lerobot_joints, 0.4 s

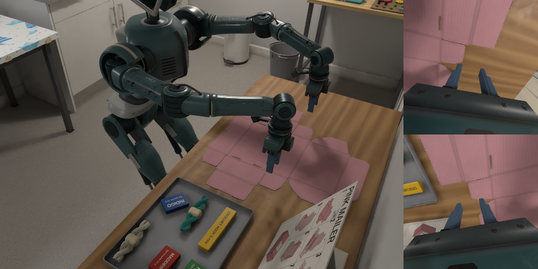R joints 96 19 -95 46 -88 93 -154, 625 -211 900, 1 -8 -100, -1 100 -8, 40. L joints 101 14 -109 46 104 -88 30, 624 175 897, 1 9 -100, -1 100 9, 40. Torso joints 291. Base. Camera 872 -1025 1682, -41 66 -63, 85 53 0
{"right_j1.pos": 95.9, "right_j2.pos": 19.4, "right_j3.pos": -94.8, "right_j4.pos": 46.4, "right_j5.pos": -88.1, "right_j6.pos": 93.5, "right_j7.pos": -153.7, "right_grip.pos": 36, "left_j1.pos": 101.1, "left_j2.pos": 14.1, "left_j3.pos": -109.2, "left_j4.pos": 45.7, "left_j5.pos": 104.5, "left_j6.pos": -87.9, "left_j7.pos": 29.8, "left_grip.pos": 36, "t1.pos": 291.5, "forward.pos": 0.0, "left.pos": 0.0, "turn_left.pos": 0.0}

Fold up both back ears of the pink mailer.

{"right_j1.pos": 89.9, "right_j2.pos": 22.6, "right_j3.pos": -96.4, "right_j4.pos": 48.5, "right_j5.pos": -90.2, "right_j6.pos": 87.4, "right_j7.pos": -154.2, "right_grip.pos": 2, "left_j1.pos": 94.8, "left_j2.pos": 15.0, "left_j3.pos": -109.2, "left_j4.pos": 47.8, "left_j5.pos": 101.5, "left_j6.pos": -82.8, "left_j7.pos": 32.1, "left_grip.pos": 0, "t1.pos": 291.6, "forward.pos": 0.1, "left.pos": 0.0, "turn_left.pos": 0.0}
